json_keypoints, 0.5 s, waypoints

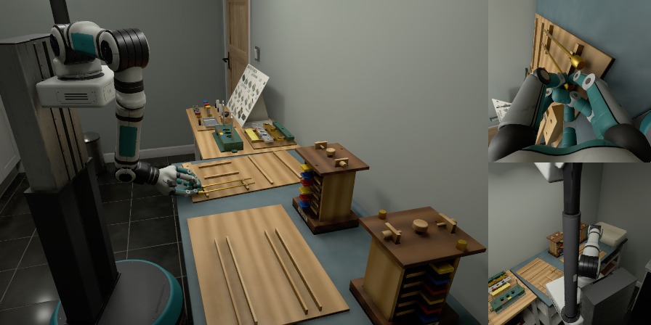R 433 -84 25, 83 31 -45, -55 42 -72, 14, tips 0 -16 145, 12 -4 149, -10 -13 117, -8 10 149, -16 -5 146. Base. Camera 635 -1156 647, -2 90 -44, 100 2 -1
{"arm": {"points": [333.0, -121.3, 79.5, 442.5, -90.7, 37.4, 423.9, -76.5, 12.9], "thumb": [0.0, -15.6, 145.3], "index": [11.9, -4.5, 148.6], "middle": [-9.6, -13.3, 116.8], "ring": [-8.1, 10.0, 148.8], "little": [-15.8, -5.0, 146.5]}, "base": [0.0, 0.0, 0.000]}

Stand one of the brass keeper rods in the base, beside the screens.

{"arm": {"points": [342.9, -124.4, 105.3, 443.6, -90.9, 48.4, 431.1, -83.1, 34.6], "thumb": [0.0, -12.5, 144.0], "index": [-4.7, 2.6, 137.8], "middle": [-9.7, -13.6, 117.3], "ring": [5.7, -4.7, 136.7], "little": [-13.7, -4.9, 144.8]}, "base": [0.1, -0.2, 0.000]}
